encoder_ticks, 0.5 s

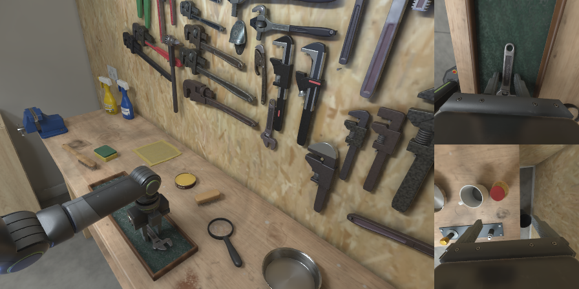R joints 48 11 68 13 -115 8, 641 -234 219, 0 0 -100, 0 -100 0, 110. L joints 17 31 69 27 -88 -97, 496 463 21, 0 6 -100, 100 -1 0, 33. Torso joints 915. Camera 271 -99 669, 57 65 -50, 76 -65 1
2596,2175,2822,2200,741,2141,110,2245,2397,2834,2352,1045,949,33,915

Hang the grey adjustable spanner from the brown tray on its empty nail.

2596,2175,2821,2200,741,2141,110,2246,2397,2833,2352,1045,943,0,915
